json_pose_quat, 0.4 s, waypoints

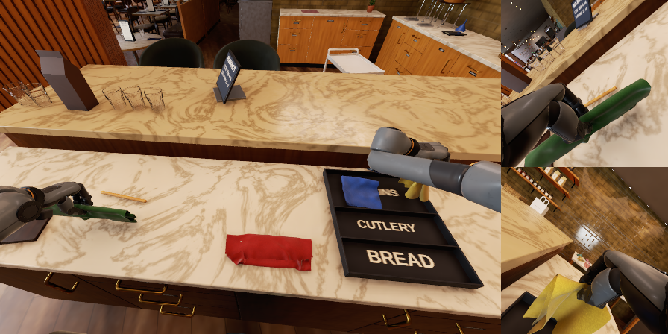R 656 -541 165, 0 -53 -85, 2 -85 53, 0, tips 15 36 124, 24 50 125, 6 53 125, -13 48 121. L 419 550 112, 3 1 -100, -100 -1 -3, 0, tips 17 -37 122, 24 -52 125, 6 -51 123, -13 -51 120. Base. Head 6 46. Camera 131 8 644, 69 7 -72, 10 -100 0
{"right": {"position": [0.656, -0.541, 0.165], "rotation": [0.278, 0.961, 0.010, -0.003], "gripper": 0.000, "thumb": [0.015, 0.036, 0.124], "index": [0.024, 0.050, 0.125], "middle": [0.006, 0.053, 0.125], "ring": [-0.013, 0.048, 0.121]}, "left": {"position": [0.419, 0.550, 0.112], "rotation": [0.015, -0.711, 0.703, -0.007], "gripper": 0.000, "thumb": [0.017, -0.037, 0.122], "index": [0.024, -0.052, 0.125], "middle": [0.006, -0.051, 0.123], "ring": [-0.013, -0.051, 0.120]}, "base": [0.000, 0.000, 0.000], "head": [0.098, 0.799]}

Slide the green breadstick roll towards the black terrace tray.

{"right": {"position": [0.655, -0.541, 0.166], "rotation": [0.271, 0.962, 0.025, 0.001], "thumb": [0.021, 0.067, 0.110], "index": [0.022, 0.032, 0.116], "middle": [0.006, 0.042, 0.119], "ring": [-0.012, 0.048, 0.121]}, "left": {"position": [0.419, 0.548, 0.114], "rotation": [0.013, -0.711, 0.703, -0.009], "thumb": [0.019, -0.052, 0.117], "index": [0.023, -0.040, 0.120], "middle": [0.006, -0.048, 0.122], "ring": [-0.013, -0.049, 0.120]}}
